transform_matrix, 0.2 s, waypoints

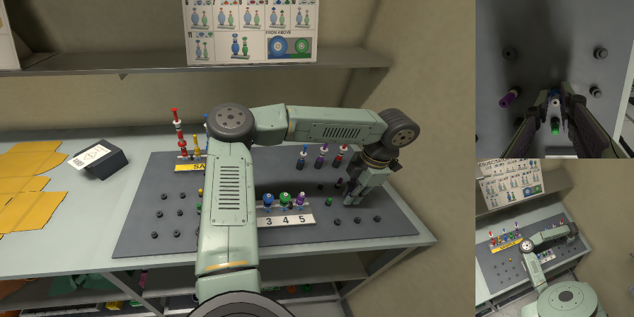R 620 -328 46, 0 0 -100, -99 -11 0, 16. Base. Camera 240 3 536, 74 3 -67, 4 -100 0
matrix: 0.107 -0.994 0.002 0.620 -0.994 -0.107 0.005 -0.328 -0.005 -0.002 -1.000 0.046; gripper: 0.016
base: 0.000 0.000 0.000

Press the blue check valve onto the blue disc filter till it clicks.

matrix: 0.108 -0.994 0.003 0.619 -0.994 -0.108 0.004 -0.324 -0.004 -0.003 -1.000 0.071; gripper: 0.009
